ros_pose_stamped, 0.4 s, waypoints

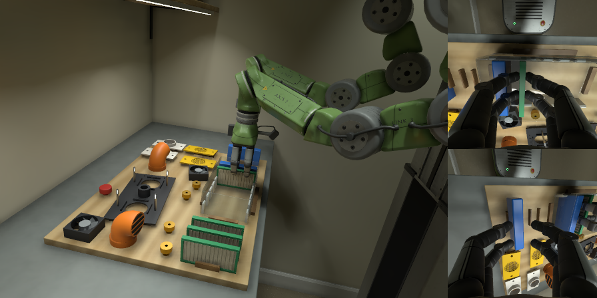R 412 -255 109, 1 35 -94, 1 94 35, 30, tips 18 -23 146, 18 23 147, -18 23 146, -18 -23 146. L 400 -54 85, -2 0 -100, 2 100 0, 5, tips 18 10 146, 18 -11 146, -18 -11 146, -18 10 146. Base. Camera 352 730 473, 12 -91 -39, -98 -17 10
right_pose: {position: {x: 0.4123, y: -0.2553, z: 0.1092}, orientation: {x: 0.008, y: 0.984, z: 0.176, w: 0.002}}
right_gripper: {position: 0.0298}
right_thumb: {thumb_x: 0.0185, thumb_y: -0.0231, thumb_z: 0.1465}
right_index: {index_x: 0.0184, index_y: 0.0227, index_z: 0.1465}
right_middle: {middle_x: -0.0184, middle_y: 0.0225, middle_z: 0.1463}
right_ring: {ring_x: -0.0184, ring_y: -0.0234, ring_z: 0.1465}
left_pose: {position: {x: 0.4002, y: -0.0535, z: 0.0847}, orientation: {x: -0.011, y: -1.000, z: 0.001, w: 0.010}}
left_gripper: {position: 0.0048}
left_thumb: {thumb_x: 0.0184, thumb_y: 0.0101, thumb_z: 0.1461}
left_index: {index_x: 0.0184, index_y: -0.0107, index_z: 0.1457}
left_middle: {middle_x: -0.0184, middle_y: -0.0106, middle_z: 0.1460}
left_ring: {ring_x: -0.0184, ring_y: 0.0102, ring_z: 0.1460}
base: {forward: 0.0000, left: 0.0000, turn_left: 0.000}

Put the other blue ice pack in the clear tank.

right_pose: {position: {x: 0.4097, y: -0.2538, z: 0.0726}, orientation: {x: 0.008, y: 0.984, z: 0.176, w: 0.002}}
right_gripper: {position: 0.0281}
right_thumb: {thumb_x: 0.0185, thumb_y: -0.0223, thumb_z: 0.1467}
right_index: {index_x: 0.0184, index_y: 0.0231, index_z: 0.1465}
right_middle: {middle_x: -0.0184, middle_y: 0.0226, middle_z: 0.1461}
right_ring: {ring_x: -0.0184, ring_y: -0.0231, ring_z: 0.1464}
left_pose: {position: {x: 0.4003, y: -0.0535, z: 0.0848}, orientation: {x: -0.011, y: -1.000, z: 0.001, w: 0.010}}
left_gripper: {position: 0.0000}
left_thumb: {thumb_x: 0.0184, thumb_y: -0.0007, thumb_z: 0.1408}
left_index: {index_x: 0.0184, index_y: 0.0043, index_z: 0.1387}
left_middle: {middle_x: -0.0184, middle_y: 0.0052, middle_z: 0.1389}
left_ring: {ring_x: -0.0184, ring_y: -0.0057, ring_z: 0.1388}
base: {forward: 0.0001, left: 0.0000, turn_left: 0.000}
